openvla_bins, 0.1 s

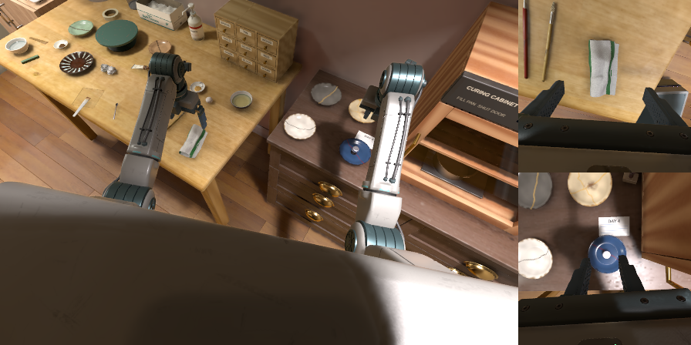R 342 -162 754, 17 17 97, 87 43 -23, 38. L -238 -176 847, 0 46 89, 94 30 -16, 110. Camera 1520, 0 -46 -89

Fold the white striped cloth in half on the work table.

128 128 128 128 128 128 88 128 127 127 128 128 128 255
